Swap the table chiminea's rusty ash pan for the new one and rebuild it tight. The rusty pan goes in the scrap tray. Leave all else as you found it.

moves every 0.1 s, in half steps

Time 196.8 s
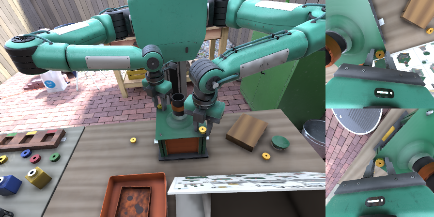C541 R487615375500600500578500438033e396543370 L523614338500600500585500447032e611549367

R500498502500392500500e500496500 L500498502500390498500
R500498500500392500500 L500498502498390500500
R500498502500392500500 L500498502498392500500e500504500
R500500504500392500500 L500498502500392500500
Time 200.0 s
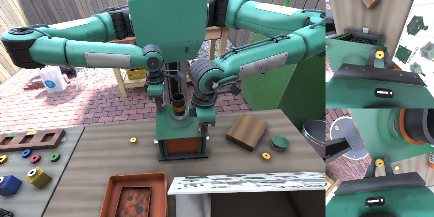C541 R487615375500600500480500402025e397538370 L523614338500600500493500400024e611554367

R502498500500594500500e502502498 L500498502500594500500e496496496
R502500500500606500500 L500498502500606500500
R502500500500610500500 L500498502500608500500
R502500500500610500500e498502500 L500498502500608502500e496496500
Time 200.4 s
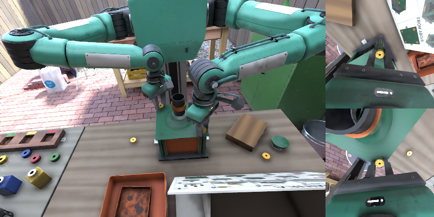C541 R488615375500600500418500442025e397539370 L523614338500600500426500433024e611553367

R502500500500608500500 L500500502502608502500
R502500500500608500500 L500500502502608500500
R500500500500610500500 L500500502500608500500e494498498
R500500500500610500500 L498500502500608500500
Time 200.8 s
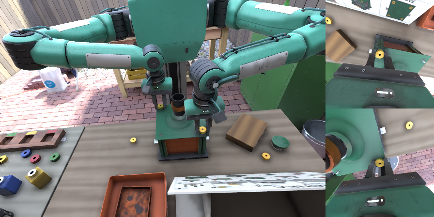C541 R488615375500600500402500521025e398539370 L523614338500600500400500509024e612552367

R500500500500608500500 L498500502500608500500
R500500500500610498500e502504500 L498500502500608500500e500498496
R500500500500610498500 L498500502500608500500
R500500500500610498500 L498500502502608500500
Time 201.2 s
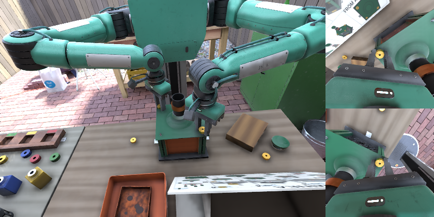C541 R488615375500600500449500586025e397540370 L523614338500600500438500579024e611551367

R500500500500610498500e500506500 L498500502502608500500e500498496
R500500500500608500500 L498500502502608502500
R500500500500608500500 L498500502502608502500
R500500502500608500500e498506500 L498500502502608502500e498500498
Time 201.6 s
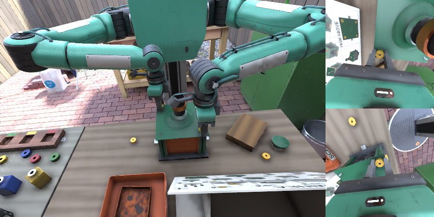C541 R488615375500600500529500596025e397541370 L523614338500600500516500599024e611551367

R500500502500608500500 L498500502502608502500
R500500502500608500500 L498500504502608500500
R500500502500608500500e498504500 L498500504500610500500e496498498
R500500502500608500500 L498500504502608500500
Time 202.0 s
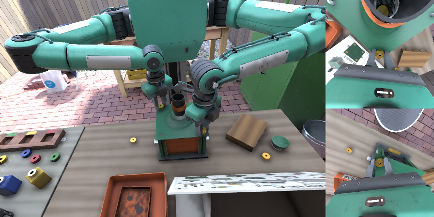C541 R488615375500600500590500544025e397542370 L523614338500600500583500555024e611550367

R500500502500608500500 L498500504502608500500
R500500502500608500500e498506500 L498500504502608500500e498500498
R500500502500610500500 L498500504502610500500
R500500502500610500500 L498500504502610500500
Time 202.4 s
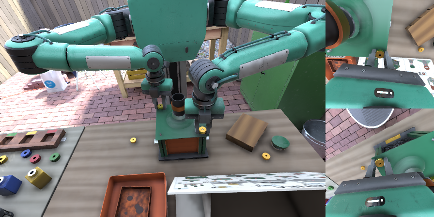C541 R488615375500600500593500464025e397543370 L523614338500600500597500477024e611550367

R500500502500608500500e500506500 L500500504502608500500e496498498
R502500502500608500500 L500500504500608500500
R502500502500600500500 L500500504500600502500
R502500502500562500500 L500500504502562502500
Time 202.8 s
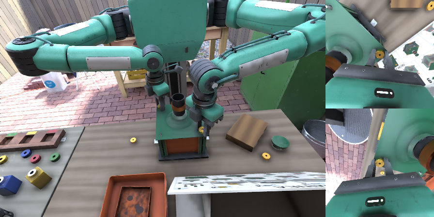C541 R488615375500600500547500412025e396544370 L523614338500600500558499418024e611550367

hold
hold
R502500502500500500500 L500500504502500500500
hold
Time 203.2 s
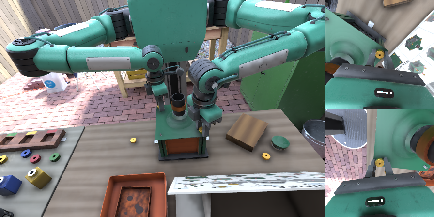C541 R488615375500600500530500405025e396544370 L523614338500600500542499409024e611550367

R502500502500496500510 L500500504500498500510
R502500502500484500508 L500500504500484500508
R500500502500464500500e500496500 L500500502502464500500e500498498
R500500502500432500500 L500498500500434500500
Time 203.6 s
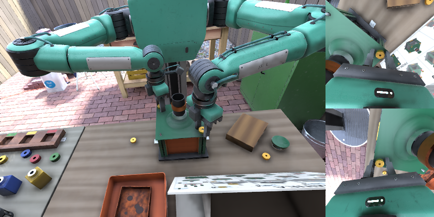C541 R488615375500600500542500409033e397544370 L523614338500600500554500416032e611550367

R500500502500406500500 L500498500500408500500
R500500502500394500500e500494500 L500498502500396500500e500504500
R500500502500392500500 L502498502498392500500
R502500502500390500500 L500498502498392500500
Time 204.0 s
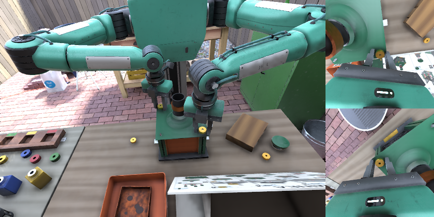C541 R487615375500600500593500463033e397543370 L523614338500600500597500475032e611550367

R502500502500390500500e498496500 L500498502500394500500e496502498
R500500502500392500500 L500498502500394500500
R500500502500392500500 L500498502500394498500
R500500502500392500500e498496500 L500500502500394498500e494502500
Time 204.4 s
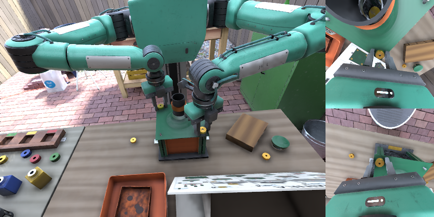C541 R488615375500600500590500543033e397542370 L523614338500600500585500553032e611551367

R500500504500392500500 L500500502500392500500
R500500504500392500500 L502498502500394500500
R500500502500392500500e500496500 L502498502500394500500e500502500
R500500500500392500500 L500498502500394498500
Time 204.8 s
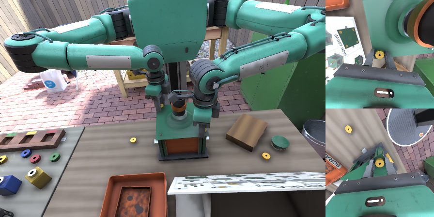C541 R488615375500600500529500596033e397541370 L523614338500600500520500598032e612551367

R502500502500392500500 L500498502500394498500
R500500502500392500500e500496500 L500500502498394500500e498504500
R500500502500392500500 L500498502498394500500
R500500504500390500500 L500498502500394500500
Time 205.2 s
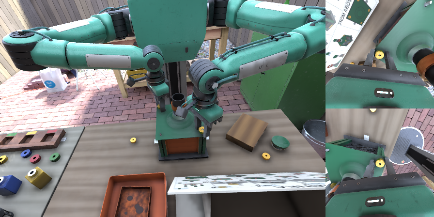C541 R488615375500600500450500586033e398540370 L523614338500600500443500582032e611551367

R500500502500392500500 L500500502500394500500e494506498
R500500502500392500500e500494500 L500500502500394500500
R500500502500390500500 L500498502500392500500
R500500502500392500500 L500498502500392500500e500502500
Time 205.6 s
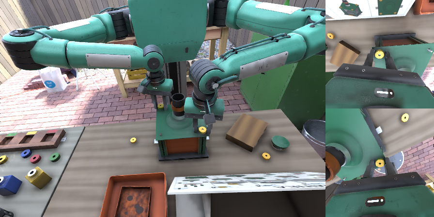C541 R488615375500600500402500521033e398539370 L523614338500600500401500515032e612553367

R500500500500392500500 L500498502500394498500
R500500500500390500500 L500498502500394498500
R500500502500392500500e500496500 L500500502500394500500e500504500
R500500500498394500500 L500500502498394500500
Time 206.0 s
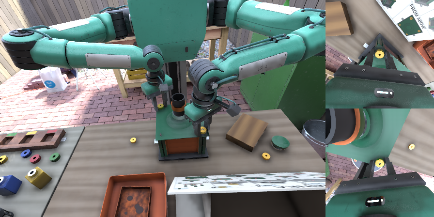C541 R487615375500600500418500443033e398538370 L523614338500600500421500439032e611553367

R502500500498392500500 L502498500498402500500
R500500502500390500500 L500498500500438500500
R500500504500398500500e502496500 L500498502500478500500
R498500504500438500500
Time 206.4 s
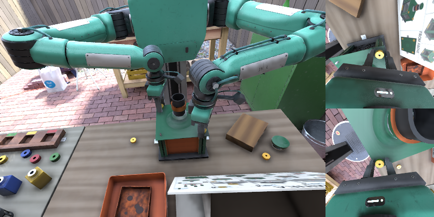C541 R488615375500600500484500401033e398538370 L523614338500600500458500409032e612554367

R500500502500478500500
hold
hold
R500500500500518500467 L500500502500516500468
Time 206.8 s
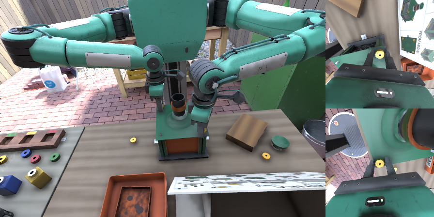C541 R488615375500600500494500400032e398537370 L523614338500600500458500409032e612554367

R498500500500538500500 L500500502500534500500
R498500500500566500500 L500498502500560500500e496492498
R498500500500592500500 L500498502500582500500
R498500500500606500500e502502500 L500498502500592500500
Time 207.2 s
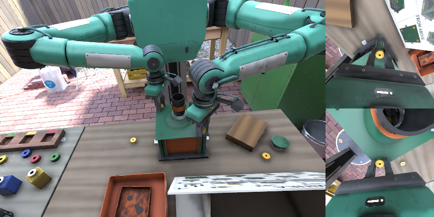C541 R488615375500600500450500414024e398538370 L523614338500600500424500435024e611553367

R498500500500608500500 L500498502500594500500
R498500500500610500500 L500498502502594500500
R498500500500610500500 L500498502502594500500e496496498
R498500500500610500500e502502500 L498498502500594500500
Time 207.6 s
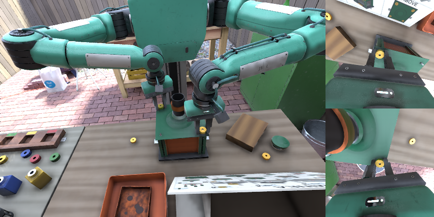C541 R488615375500600500403500477024e397539370 L523614338500600500400500500024e611552367

R500500502500610500500 L498498502500596500500
R500500502500608500500 L498498502500596500500
R500500502500608500500 L498498502500596500500
R500500500500610500500e498504500 L498498502500598502500
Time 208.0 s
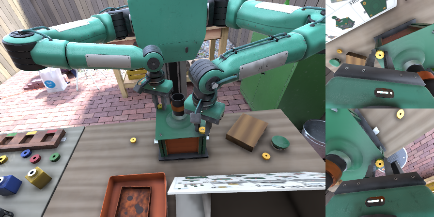C541 R487615375500600500416500554024e397540370 L523614338500600500424500564024e611552367

R500500500500610500500 L498498502500592502500
R500498500500610500500 L500498504500558500500
R500498500500612500500e500504500 L500498504500524500500
R500498500500610500500
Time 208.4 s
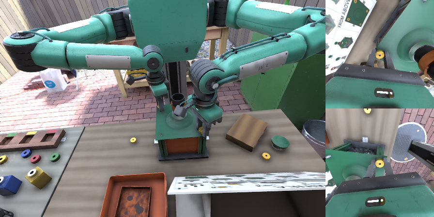C541 R487615375500600500480500598024e397540370 L523614338500600500458500591024e611552367

R500498500500612500500
R500498500500614500500e500504500
R500500500498606500500
R500500500498568500500
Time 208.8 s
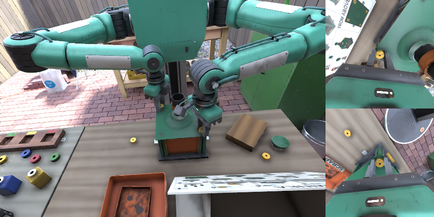C541 R488615375500600500556500583025e397541370 L523614338500600500459500591024e612552367

hold
hold
hold
R498498500500504500514 L500498502500500500514
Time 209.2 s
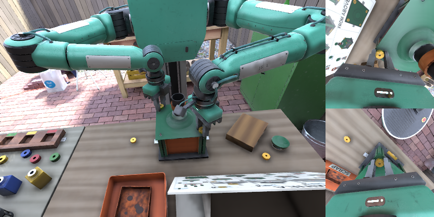C541 R488615375500600500563500577024e397541370 L523614338500600500459500591024e612552367

hold
hold
hold
hold
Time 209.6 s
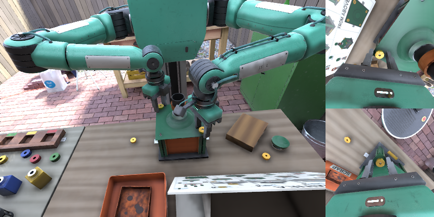C541 R487615375500600500564500576038e397541370 L523614338500600500459500591038e611552367

hold
R500486502 L500486502
R498474502 L502472502500498500500
R488466498500492500500 L514464500500492500500
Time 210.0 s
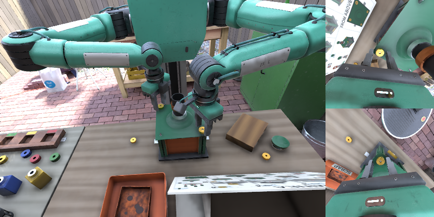C541 R487612375500600500564500577038e396540370 L524611338500600500458500591038e612550367

R474464493500484500500 L530466497500484500500
R454480485500476500500 L554478492500474500500
R435504476500470500500 L576498488500468500500
R431530474500466500500e439516542 L586522487500466500500e559504536
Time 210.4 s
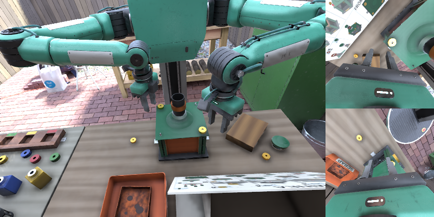C541 R476610370500600500548500588038e386538377 L537608336500600500440500580038e621549372

R435552476500464500500e451524537 L586538485500464498500e557508534
R443564478498464500500 L584548484500464498500
R447570480498464500500 L582556486500464500500
R450572483500464500500 L578558486500464500500
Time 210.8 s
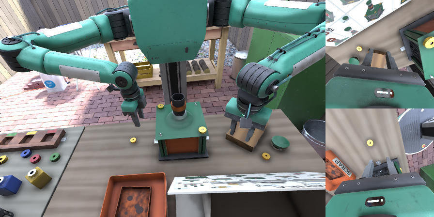C541 R463625365500600500522500598038e376545384 L555620332500600500420500561038e633553381

R450572483500464502500 L578558486500464500500
R454566485498468502500 L578558488500464500500e531520531
R462556487498472500500 L576558488500464500500e527518529
R472540491500478500500 L566554490498468498500e519520523
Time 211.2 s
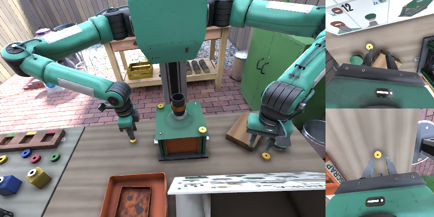C541 R454639361500600500498500600038e371551389 L572633329500600500407500537038e641557389

R480526493500486500500 L554548492498472498500e515518518
R490514498 L538536495500480500500
L524522497500488500500
L512508498500494500500
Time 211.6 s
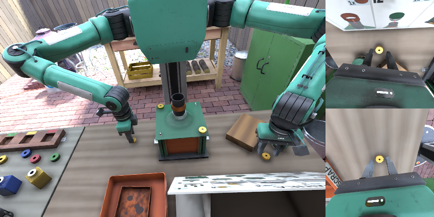C541 R452641361500600500494500600038e370553390 L580640328500600501403500524038e643561392

hold
L498498502
hold
hold
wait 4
